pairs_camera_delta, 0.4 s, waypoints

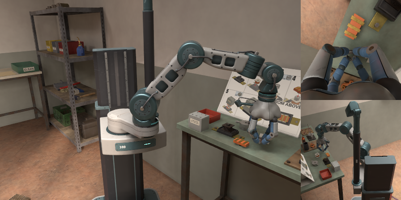R 432 150 924, 2 95 32, 93 -14 35, 20, tips 0 -20 157, 20 0 157, 0 19 157, -19 0 157. Base. Camera 496, -2 -95 -32

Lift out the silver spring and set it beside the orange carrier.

position x=+14 y=+35 z=-11 rotation rx=-0.2 ry=+4.1 rz=+1.0 grip=-15 thumb thumb_x=+0 thumb_y=+10 thumb_z=-4 index index_x=-14 index_y=+0 index_z=-7 middle middle_x=+0 middle_y=-16 middle_z=-7 ring ring_x=+14 ring_y=+0 ring_z=-7 | base forward=+0 left=+0 turn_left=+0.0
